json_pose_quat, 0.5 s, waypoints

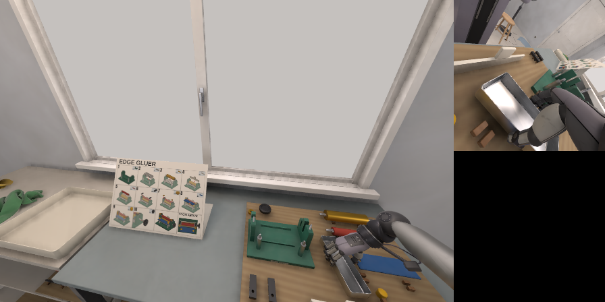R 490 -318 812, 0 0 -100, -11 99 0, 53, tips 13 4 105, 18 70 105, 3 70 105, -11 70 102. Base. Head 9 26. Camera 142 12 1366, 89 14 -43, 15 -99 0
{"arm": {"position": [0.490, -0.318, 0.812], "rotation": [0.001, 0.054, -0.999, -0.002], "gripper": 0.053, "thumb": [0.013, 0.004, 0.105], "index": [0.018, 0.070, 0.105], "middle": [0.003, 0.070, 0.105], "ring": [-0.011, 0.070, 0.102]}, "base": [0.000, 0.000, 0.000], "head": [0.155, 0.449]}

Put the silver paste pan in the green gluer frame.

{"arm": {"position": [0.494, -0.308, 0.884], "gripper": 0.038, "thumb": [0.014, 0.026, 0.103], "index": [0.018, 0.058, 0.104], "middle": [0.003, 0.064, 0.104], "ring": [-0.010, 0.066, 0.102]}}
